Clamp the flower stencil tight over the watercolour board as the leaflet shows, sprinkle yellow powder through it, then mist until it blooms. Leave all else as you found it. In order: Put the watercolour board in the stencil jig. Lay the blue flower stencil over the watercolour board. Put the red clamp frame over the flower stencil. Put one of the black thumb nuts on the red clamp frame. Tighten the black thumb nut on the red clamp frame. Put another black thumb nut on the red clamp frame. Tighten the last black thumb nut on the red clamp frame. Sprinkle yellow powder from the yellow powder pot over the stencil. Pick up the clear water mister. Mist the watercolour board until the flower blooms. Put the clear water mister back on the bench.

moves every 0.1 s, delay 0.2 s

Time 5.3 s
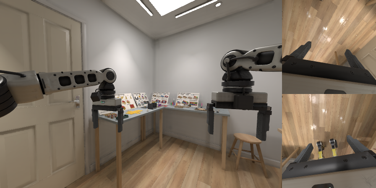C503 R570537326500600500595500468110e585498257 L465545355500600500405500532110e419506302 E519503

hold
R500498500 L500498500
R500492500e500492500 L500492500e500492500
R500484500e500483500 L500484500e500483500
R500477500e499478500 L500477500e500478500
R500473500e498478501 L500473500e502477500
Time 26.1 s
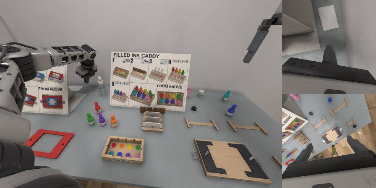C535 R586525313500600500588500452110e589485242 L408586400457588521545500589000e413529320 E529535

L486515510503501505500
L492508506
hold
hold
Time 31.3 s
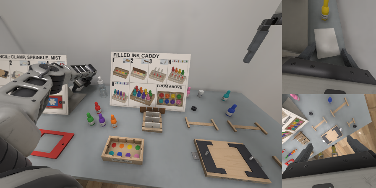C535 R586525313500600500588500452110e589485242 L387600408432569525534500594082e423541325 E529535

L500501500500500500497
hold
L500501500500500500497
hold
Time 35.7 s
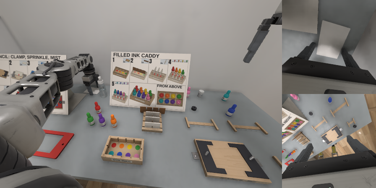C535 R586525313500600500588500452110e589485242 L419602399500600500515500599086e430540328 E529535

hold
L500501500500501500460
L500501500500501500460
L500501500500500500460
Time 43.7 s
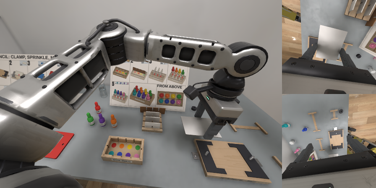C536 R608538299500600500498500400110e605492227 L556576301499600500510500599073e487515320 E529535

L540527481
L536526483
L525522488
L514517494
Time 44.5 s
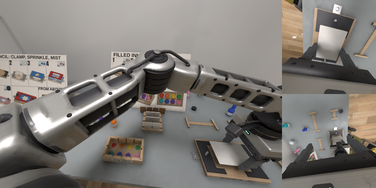C536 R608538299500600500498500400110e605492227 L577592290500600500510500599073e508527307 E529535

hold
L500502500
L500505500
L500506500
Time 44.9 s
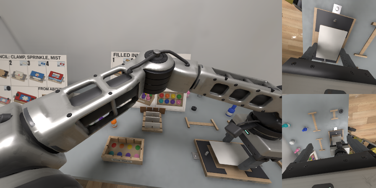C535 R608538299500600500498500400110e605492227 L577592290500600500510500599073e508527307 E529535

L500506500
L500506499
L500506499
L500505500
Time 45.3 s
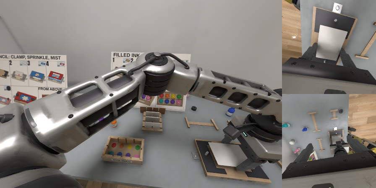C536 R608538299500600500498500400110e605492227 L577595290500600500510500599073e508529307 E529535

L500505500
L500506500e502498498
L500506500e502498498
L501504500e501501499
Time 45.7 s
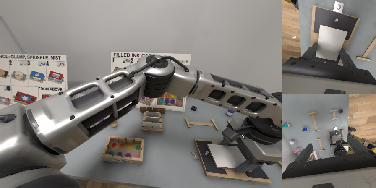C536 R608538299500600500498500400110e605492227 L577597290500600500510500599073e508529307 E529535

Le501503500
hold
hold
hold
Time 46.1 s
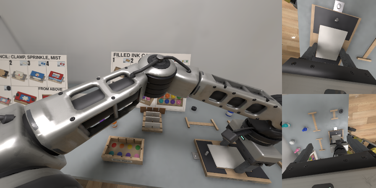C535 R608538299500600500498500400110e606492227 L577598290500600500510500599073e509529306 E529535

L500500500
L500499499
L500500499
L500502500
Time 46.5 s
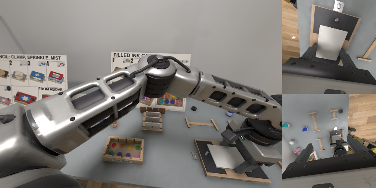C536 R608539299500600500498500400110e606492227 L577598290500600500510500599073e508529306 E529535

hold
hold
L500501500500500501519
hold
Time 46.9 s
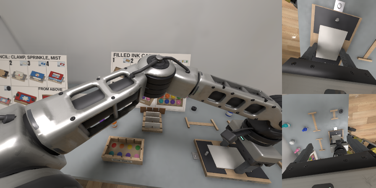C535 R608539299500600500498500400110e606492227 L577598290500600500510500599073e508530307 E529535

hold
hold
L500500501
L500494501
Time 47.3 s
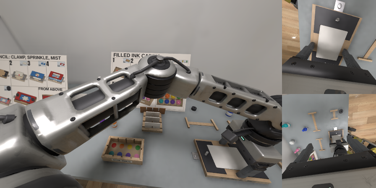C535 R608539299500600500498500400110e606492227 L577598290500600500510500599091e509530306 E529535

L498487501
L491484503
L482484508
L471482514
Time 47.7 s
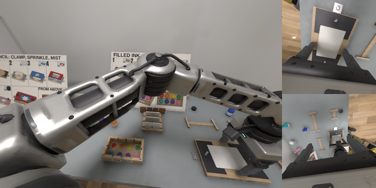C535 R608539299500600500498500400110e605492227 L576594290499600500510500599092e507527308 E529535

L462481517e465481525
L457481519
L455482519500499500500
L454483519
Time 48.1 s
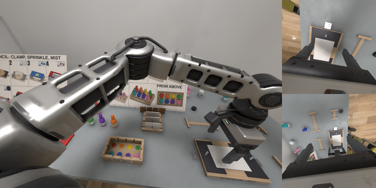C535 R608538299500600500498500400110e605492227 L561586297500600500510500599092e492520318 E529535

L454484520
L454484520e453489513
L454484520e452489509
L454484520e451492506
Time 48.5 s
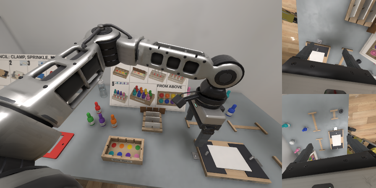C536 R608538299500600500498500400110e605492227 L541578306501600500509500600092e472515326 E529535

L454485520
L454485520
L454485520
L454485520
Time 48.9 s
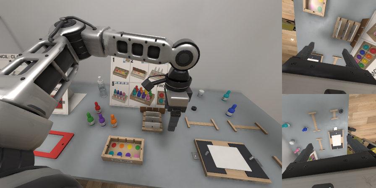C536 R608538299500600500498500400110e605492227 L521571315501600500509500600092e450513328 E529535

L454485520e453501490
L455485520e455502488
L457487519e460506487
L465491515e469507489
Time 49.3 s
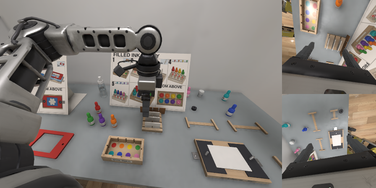C536 R608538299500600500498500400110e605492227 L501565323501600500510500600092e429514324 E529535

L475495511e479505491
L488498506
L496499502
hold
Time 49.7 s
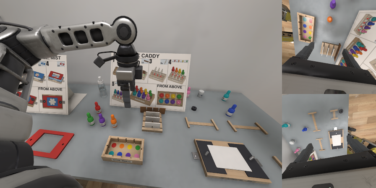C535 R608538299500600500498500400110e606492227 L490562328500600500510500600092e418517320 E529535

L500500500
B500500501
B500500510
B500500526
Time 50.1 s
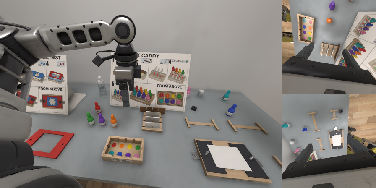C535 R608538299500600500498500400110e605492227 L489562328500600500509500600092e418516320 E529535

R499500501 B500500543
B500500556
R499500501 L499500500 B500500563
B500500564
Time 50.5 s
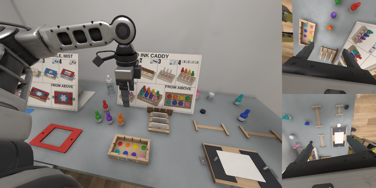C536 R607538299500600500498500400110e605492228 L489562328500600500509500600092e418516320 E529535

B500500558
B500500547
B500500532
B500500515
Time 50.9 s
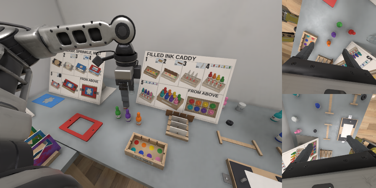C536 R607538299500600500498500400110e605492228 L489562328500600500509500600092e418517320 E529535

R501500499 L501500500
hold
L501500500
hold
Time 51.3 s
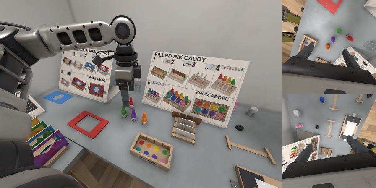C535 R608538299500600500498500400110e605492228 L489562328500600500509500600092e418517320 E529535

hold
hold
L492500509500494500508
L484501520500487500500
